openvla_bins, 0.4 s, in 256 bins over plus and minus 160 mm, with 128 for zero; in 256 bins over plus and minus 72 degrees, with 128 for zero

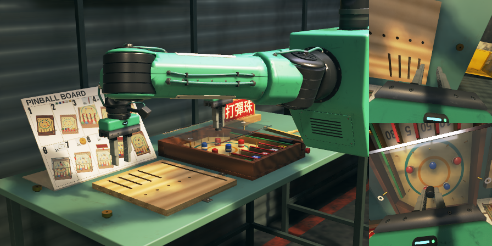R 123 4 1816, 3 97 24, -68 19 -71, 21. L -176 101 1401, 2 97 23, -68 19 -71, 32. Base. Camera 519, -2 -97 -23

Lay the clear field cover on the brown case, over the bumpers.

128 128 129 128 128 128 0 128 128 128 128 128 128 75 128 128 128
